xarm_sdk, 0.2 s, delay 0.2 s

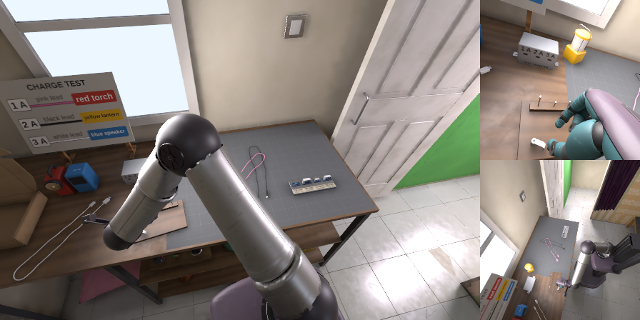R 448 379 100, 12 26 -96, 92 -40 1, 9, tips 15 30 125, 15 64 126, 7 43 74, -10 40 66, -21 39 59. Base. Camera 19 135 808, 65 -18 -74, -26 -97 0
arm.set_servo_cartesian([448.1, 379.2, 99.8, 179.5, -16.7, 66.9])
arm.set_gripper_position(81)
arm.move_thumb(14.7, 29.7, 124.7)
arm.move_index(15.0, 64.1, 125.7)
arm.move_middle(6.6, 43.4, 73.8)
arm.move_ring(-9.5, 40.3, 65.9)
arm.move_little(-21.4, 38.8, 59.4)
base.move(0.0, 0.0, 0.0)

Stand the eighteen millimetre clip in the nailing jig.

arm.set_servo_cartesian([447.9, 383.1, 88.0, 179.7, -16.7, 66.9])
arm.move_thumb(14.7, 28.8, 124.7)
arm.move_index(14.6, 64.6, 125.6)
arm.move_middle(6.5, 43.5, 73.7)
arm.move_ring(-9.6, 40.4, 65.8)
arm.move_little(-21.2, 39.2, 58.9)
